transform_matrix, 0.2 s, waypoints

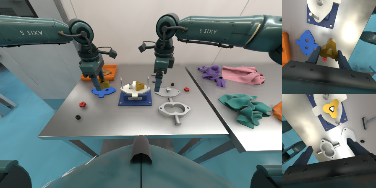R 466 -80 172, 1 1 -100, 98 -21 1, 110. L 458 190 159, 0 0 -100, -100 -1 0, 52. Base. Head 0 45. Camera 111 0 436, 71 0 -70, 0 -100 0
right matrix: 0.215 0.977 0.014 0.466 0.977 -0.215 0.010 -0.080 0.013 0.012 -1.000 0.172; gripper: 0.110
left matrix: 0.009 -1.000 -0.003 0.458 -1.000 -0.009 0.003 0.190 -0.003 0.003 -1.000 0.159; gripper: 0.052
base: 0.000 0.000 0.000
head: 0.001 0.780

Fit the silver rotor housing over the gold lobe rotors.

right matrix: 0.324 0.946 0.009 0.426 0.946 -0.324 0.002 -0.150 0.005 0.008 -1.000 0.112
left matrix: 0.019 -1.000 0.003 0.498 -1.000 -0.019 0.000 0.110 0.000 -0.003 -1.000 0.189; gripper: 0.042
head: -0.002 0.774
